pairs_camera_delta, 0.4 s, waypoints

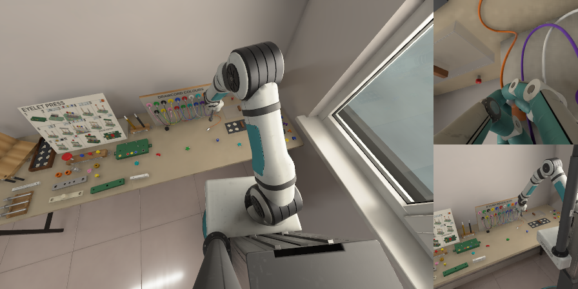R -2 -257 950, 10 -13 99, -39 -92 -8, 31, tips 0 28 100, 6 -2 144, 10 17 147, -14 17 147, -5 -3 144. Base. Camera 837, 0 -48 -88

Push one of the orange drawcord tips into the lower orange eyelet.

position x=-1 y=+1 z=-8 rotation rx=+3.9 ry=-1.3 rz=+0.0 grip=-15 thumb thumb_x=+0 thumb_y=+0 thumb_z=+0 index index_x=-16 index_y=+6 index_z=-12 middle middle_x=-4 middle_y=-4 middle_z=-3 ring ring_x=+2 ring_y=+0 ring_z=-1 little little_x=+18 little_y=+1 little_z=-13 | base forward=+0 left=+0 turn_left=+0.0
